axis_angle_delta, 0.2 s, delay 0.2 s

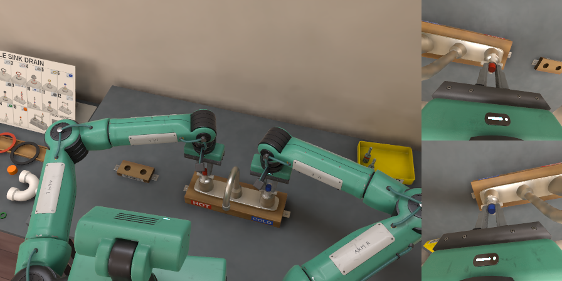R 489 -264 139, 1 0 -100, 22 98 1, 17. L 535 -69 139, 0 1 -100, 20 98 1, 17. Base. Camera -222 -188 1260, 61 8 -79, 9 -100 -3

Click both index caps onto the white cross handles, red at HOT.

right position: -0.1 0.0 -2.2; rotation: 0.17 0.77 0.61 0.1; gripper: 0.1
left position: -0.1 0.1 -2.0; rotation: -0.20 -0.97 0.11 0.1; gripper: 0.1
base: 0.0 0.0 0.0
